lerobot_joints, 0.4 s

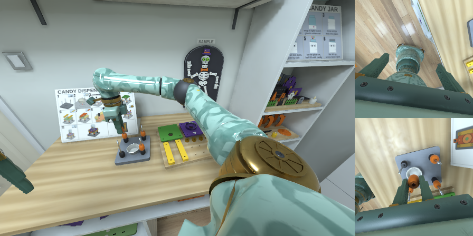R joints 109 46 -91 79 136 -119 32, 578 -315 158, -1 1 -100, 66 -75 -2, 25. L joints 140 15 -100 98 161 -105 111, 412 18 285, 0 0 -100, 0 -100 0, 110. Torso joints 261. Base. Head -60 32. Camera 144 -78 478, 43 -73 -53, -86 -51 0
{"right_j1.pos": 109.3, "right_j2.pos": 46.1, "right_j3.pos": -91.0, "right_j4.pos": 78.6, "right_j5.pos": 135.6, "right_j6.pos": -118.6, "right_j7.pos": 31.7, "right_grip.pos": 23, "left_j1.pos": 140.4, "left_j2.pos": 15.2, "left_j3.pos": -100.2, "left_j4.pos": 97.8, "left_j5.pos": 160.9, "left_j6.pos": -105.0, "left_j7.pos": 111.2, "left_grip.pos": 100, "t1.pos": 261.3, "forward.pos": 0.0, "left.pos": 0.0, "turn_left.pos": 0.0, "pan.pos": -59.5, "tilt.pos": 31.8}

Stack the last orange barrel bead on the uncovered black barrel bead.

{"right_j1.pos": 109.0, "right_j2.pos": 44.9, "right_j3.pos": -91.8, "right_j4.pos": 84.7, "right_j5.pos": 134.4, "right_j6.pos": -116.0, "right_j7.pos": 37.5, "right_grip.pos": 14, "left_j1.pos": 140.4, "left_j2.pos": 15.1, "left_j3.pos": -100.2, "left_j4.pos": 97.8, "left_j5.pos": 160.9, "left_j6.pos": -105.0, "left_j7.pos": 111.2, "left_grip.pos": 100, "t1.pos": 261.3, "forward.pos": 0.0, "left.pos": 0.0, "turn_left.pos": 0.0, "pan.pos": -59.5, "tilt.pos": 31.8}
